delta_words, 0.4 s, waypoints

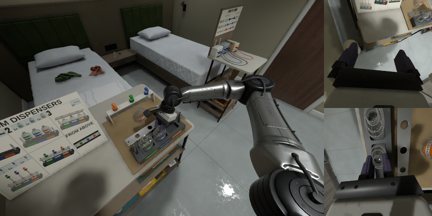R -9 491 328, -30 91 -28, -68 0 73, 22. L -394 297 -266, -15 63 76, 97 -7 25, 94. Base. Head -49 47. Camera 624, 0 74 68, 100 0 0

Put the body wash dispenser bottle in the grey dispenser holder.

R right 0 tipaway 0 open 23 L right 0 B500500500
